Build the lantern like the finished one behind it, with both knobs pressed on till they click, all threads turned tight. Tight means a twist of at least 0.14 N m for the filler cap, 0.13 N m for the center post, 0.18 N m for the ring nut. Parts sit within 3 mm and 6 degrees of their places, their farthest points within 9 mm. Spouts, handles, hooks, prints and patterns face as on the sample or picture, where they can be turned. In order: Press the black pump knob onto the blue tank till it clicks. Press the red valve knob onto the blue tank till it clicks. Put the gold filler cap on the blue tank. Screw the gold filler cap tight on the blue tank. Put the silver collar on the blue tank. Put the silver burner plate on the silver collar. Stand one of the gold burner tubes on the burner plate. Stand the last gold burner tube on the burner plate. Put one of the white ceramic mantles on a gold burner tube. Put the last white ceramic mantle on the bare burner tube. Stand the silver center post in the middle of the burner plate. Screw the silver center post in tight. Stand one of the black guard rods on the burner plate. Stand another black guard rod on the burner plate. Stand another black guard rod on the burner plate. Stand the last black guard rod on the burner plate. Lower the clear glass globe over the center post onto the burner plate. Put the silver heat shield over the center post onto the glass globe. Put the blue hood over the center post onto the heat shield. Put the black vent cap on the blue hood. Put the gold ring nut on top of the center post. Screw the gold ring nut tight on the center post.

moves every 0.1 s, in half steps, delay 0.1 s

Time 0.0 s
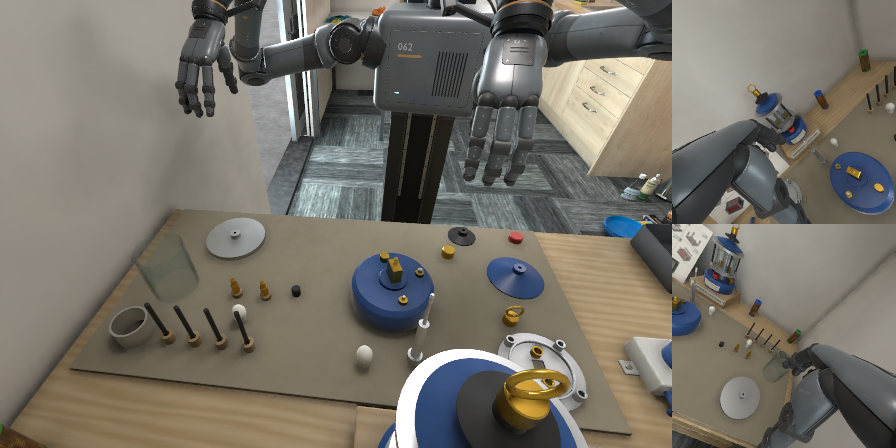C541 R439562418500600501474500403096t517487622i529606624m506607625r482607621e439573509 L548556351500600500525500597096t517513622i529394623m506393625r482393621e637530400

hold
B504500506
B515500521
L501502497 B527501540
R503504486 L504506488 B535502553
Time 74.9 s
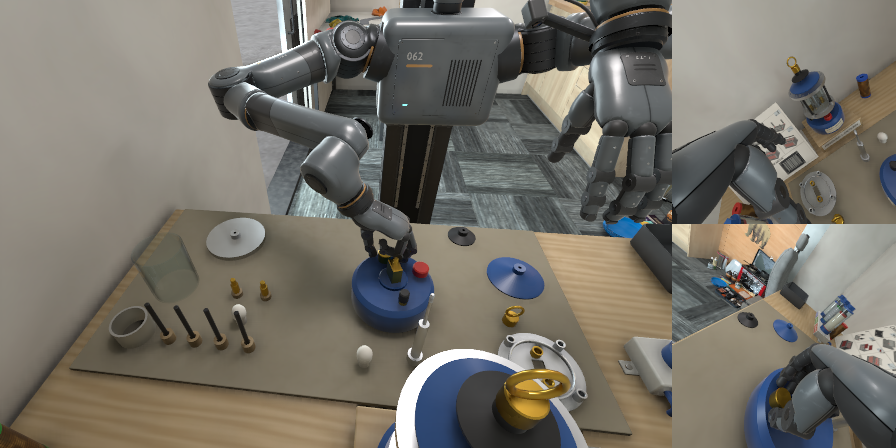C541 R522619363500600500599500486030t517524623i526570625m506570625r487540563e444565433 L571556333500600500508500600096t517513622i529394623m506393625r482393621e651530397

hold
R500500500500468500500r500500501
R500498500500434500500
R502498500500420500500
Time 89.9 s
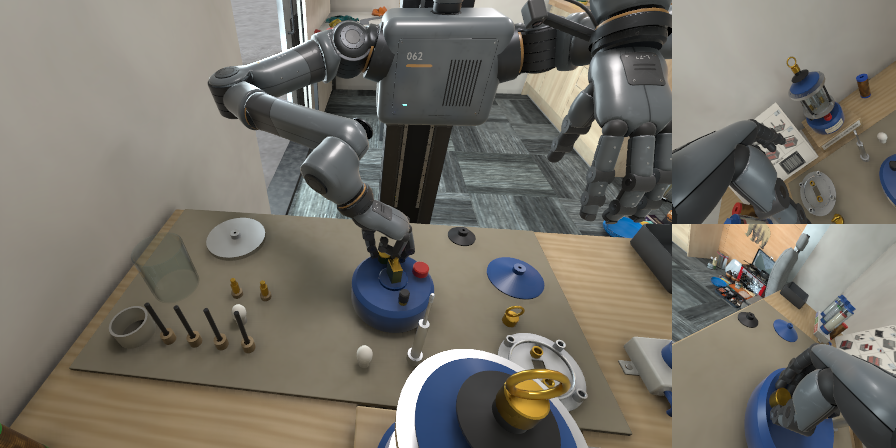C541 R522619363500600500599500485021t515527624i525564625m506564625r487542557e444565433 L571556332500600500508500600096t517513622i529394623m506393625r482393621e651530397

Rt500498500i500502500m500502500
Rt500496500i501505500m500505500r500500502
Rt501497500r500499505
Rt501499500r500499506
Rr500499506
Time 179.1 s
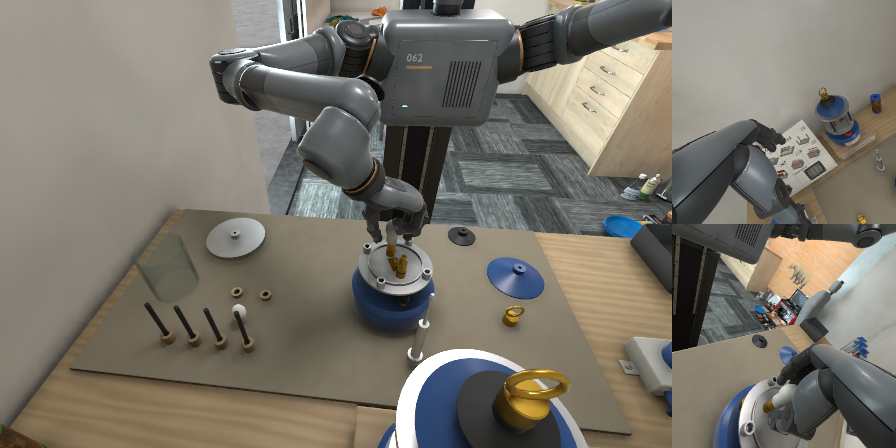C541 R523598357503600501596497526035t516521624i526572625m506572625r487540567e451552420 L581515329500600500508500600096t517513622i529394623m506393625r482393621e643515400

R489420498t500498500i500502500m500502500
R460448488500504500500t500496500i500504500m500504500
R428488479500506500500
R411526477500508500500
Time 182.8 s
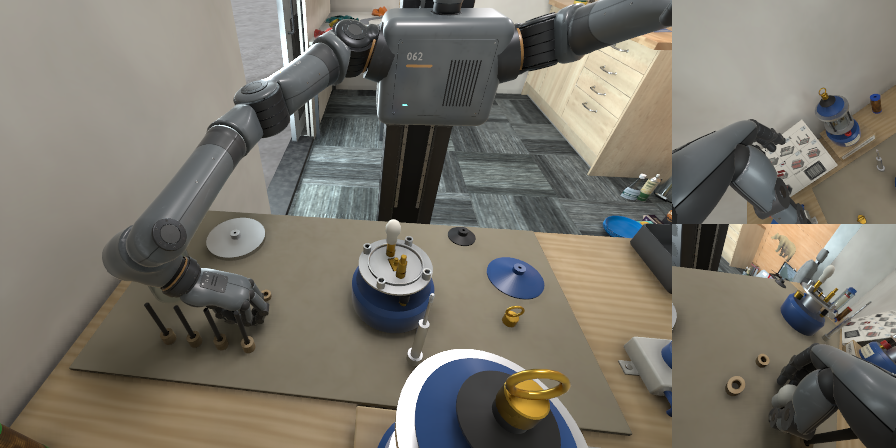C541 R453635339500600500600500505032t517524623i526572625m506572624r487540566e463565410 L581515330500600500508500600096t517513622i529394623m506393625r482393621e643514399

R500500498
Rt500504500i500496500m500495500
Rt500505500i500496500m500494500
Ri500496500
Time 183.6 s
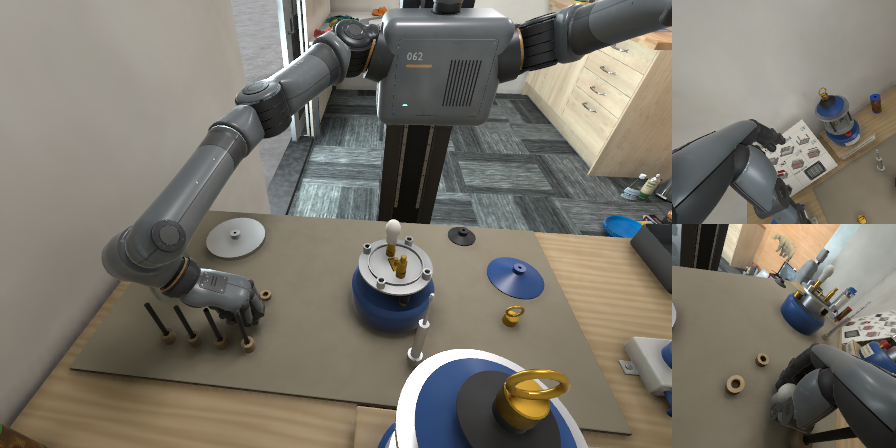C541 R453635338500600500600500506015t517531624i525563624m506561625r487540566e464565410 L581515330500600500508500600096t517513622i529394623m506393625r482393621e643515399

Rt500501500i500499500m500499499
Rt500505498i500499499m500498498
Rt501509497i500497499m500497498r500500497
Rt501511497i500496499m500495498
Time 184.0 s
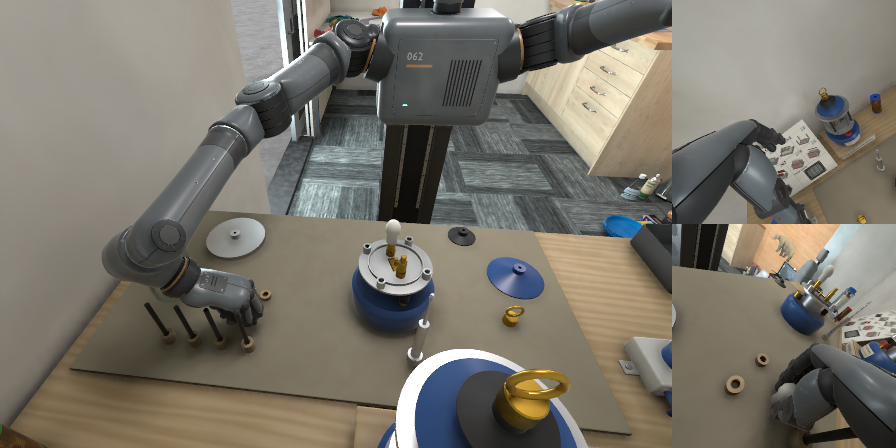C541 R453635338500600500600500506012t517532624i525561625m506559625r487540566e464565410 L581515330500600500508500600096t517513622i529394623m506393625r482393621e643515399

Ri500495499r500500497
Rm500494498r500500497
Rt500507498m500495498r500500497
Rt500505499i500496499m500496499r500500497
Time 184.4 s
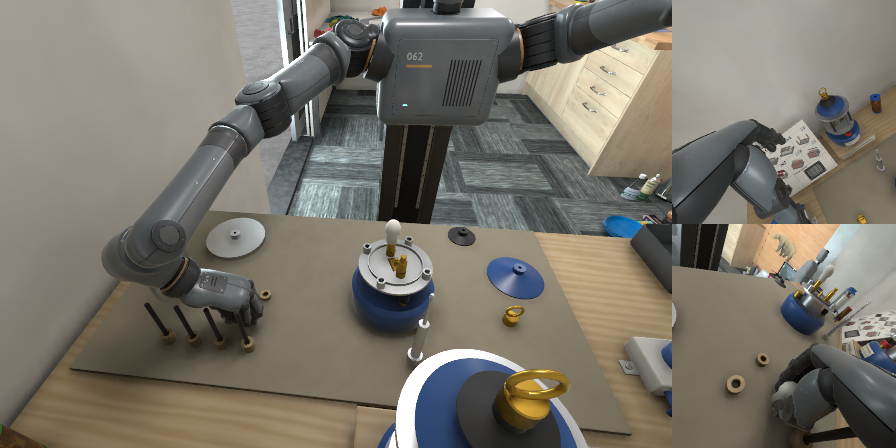C541 R452635338500600500600500505010t517534623i525561625m506559625r487540563e464565410 L581515330500600500508500600096t517513622i529394623m506393625r482393621e643515399

Rr500500497
Ri500497499
Rt501507498r500501498
hold
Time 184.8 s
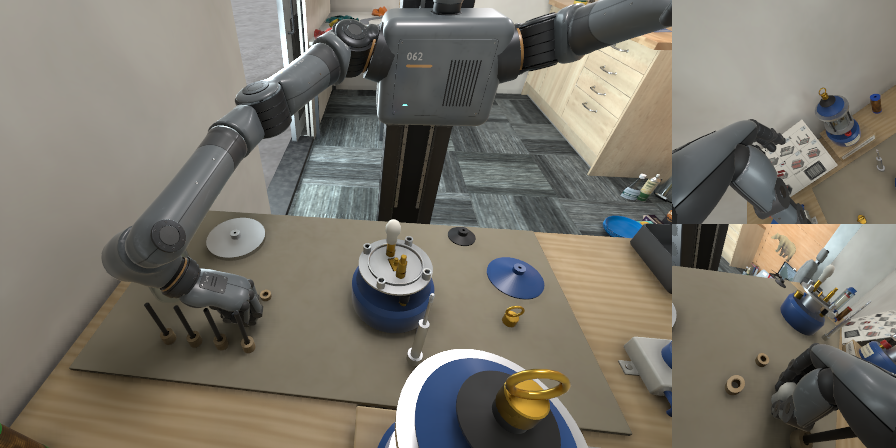C541 R453635338500600500600500505011t517533624i525561625m506558625r487540559e464565410 L581515330500600500508500600096t517513622i529394623m506393625r482393621e643515399

hold
R504480501r500501499
R511460502
R531450503500506500500
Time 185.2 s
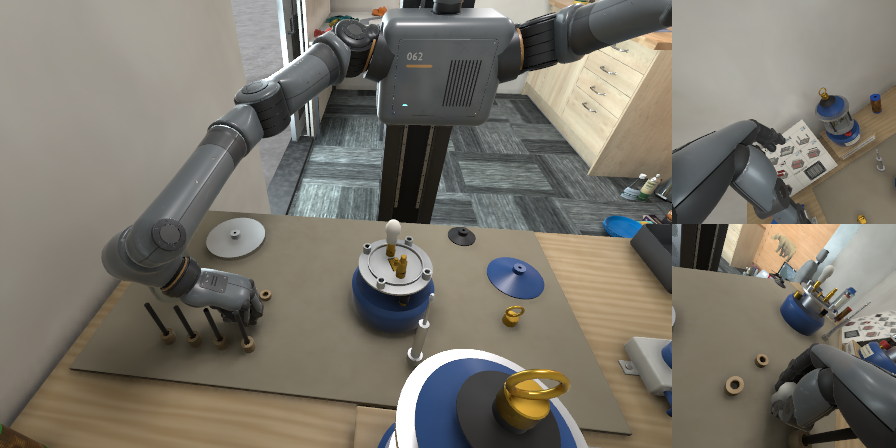C541 R453633338500600500600500506010t517533623i525561625m506558625r487542558e462564411 L581515329500600500508500600096t517513622i529394623m506393625r482393621e643515399

R559448505500510500500
R576448509500512500500e450470552
R584448510500514498500t500507498i500496499m500496498r500501499e462468541
R588448509500514498500t500508498e473474533
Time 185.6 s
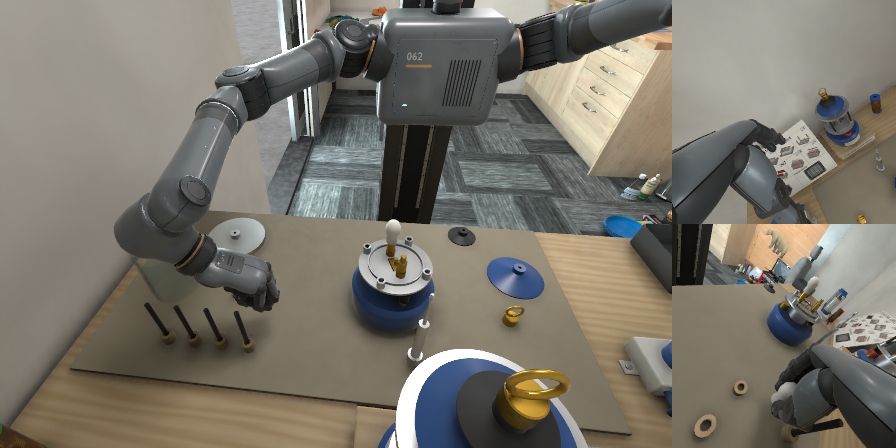C541 R463622339499600500600501499010t517533623i525561625m506558625r487542557e451559421 L581515330500600500508500600096t517513622i529394623m506393625r482393621e643515399

R590448508500514498500t500509497i500495498m500495497e482476520
R588448507500514498500t501509497e487478517
R588448507500514498500m500495498e492478510
R588448507500514498500e497474505
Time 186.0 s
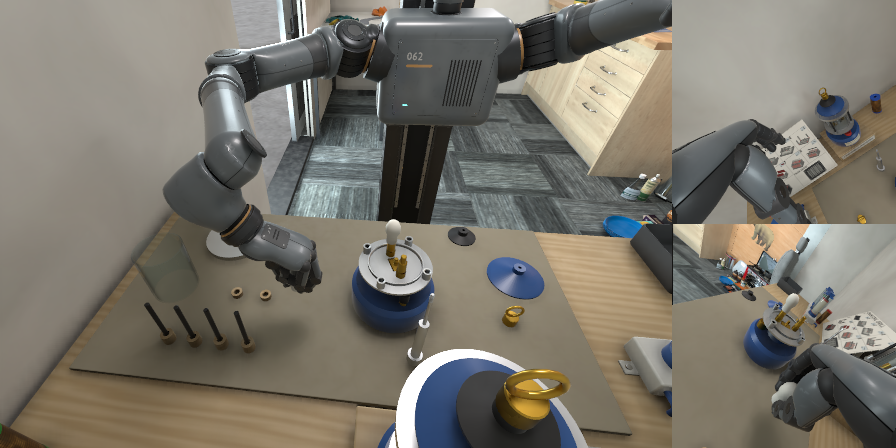C541 R483611341500600500599500488010t517533623i525561624m506558624r486543556e446554426 L581515330500600500508500600096t517513622i529394623m506393625r482393621e643514399

R588448509502514500500
R586448507502514500500t501506499i500497500m500497499
R586448507500514498500
R586448507500514498500i500497499
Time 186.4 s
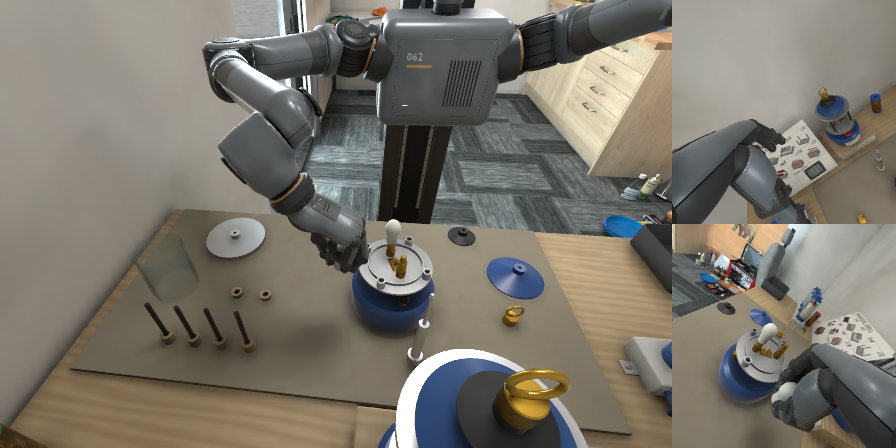C541 R502599342500600501598501478010t517533623i525561624m506558625r486543556e446549426 L581515330500600500508500600096t517513622i529394623m506393625r482393621e643515399

R586450507500514500500t500506498
R581458506500514500500
R569472505500512500500e514484482
R542502505e508494490
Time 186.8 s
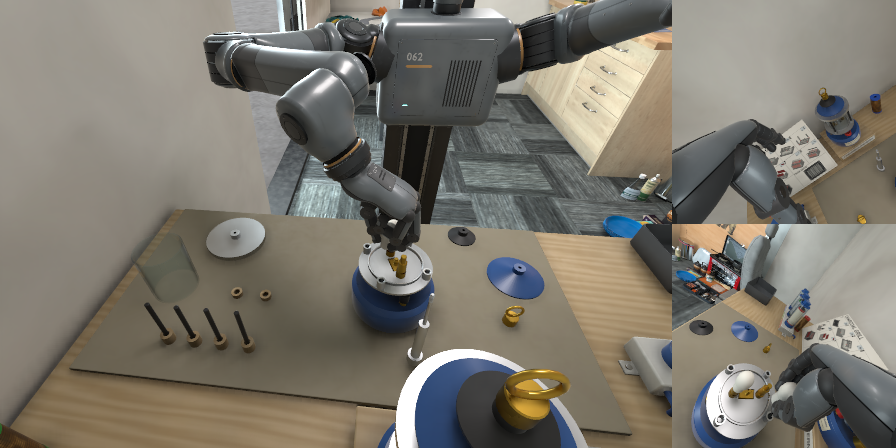C541 R520589343500600501595501468010t517533623i525561624m506558625r486543556e449545423 L581515330500600500508500600096t517513622i529394623m506393625r482393621e643515399

R519522502500502498500e502506498
R504520501e500504500
R500508500e498502502
hold
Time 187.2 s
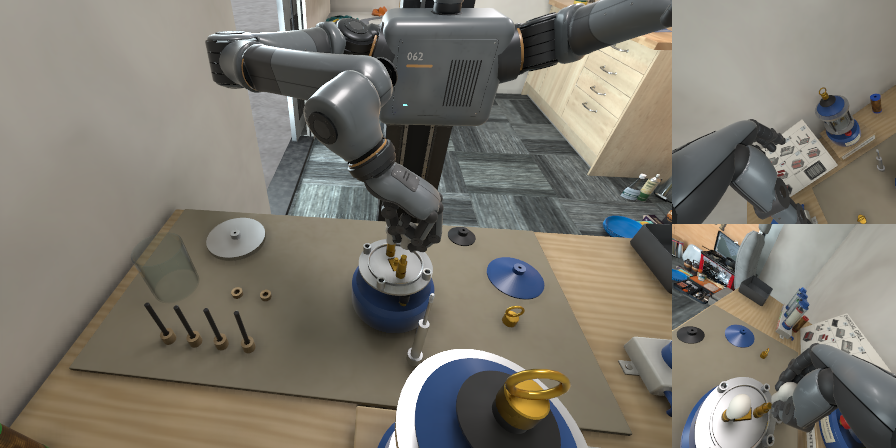C541 R526591344500600501594500465010t517533623i525561624m506558625r486543556e450545421 L581515330500600500508500600096t517513622i529394623m506393625r482393621e643515400

hold
hold
hold
hold
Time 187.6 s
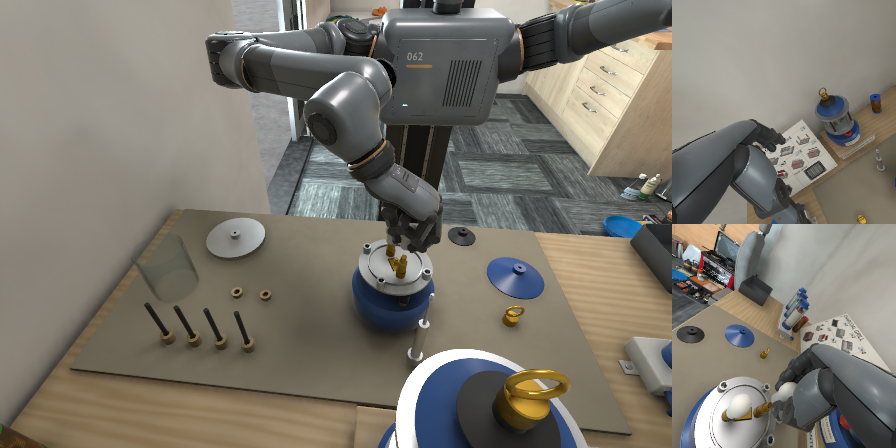C541 R526591344500600500594500465010t517533623i525561624m506558625r486543556e450545421 L581515330500600500508500600096t517513622i529394623m506393625r482393621e643515399

R498512500500500498500
R498524500497500495500
R498526500
R498522500
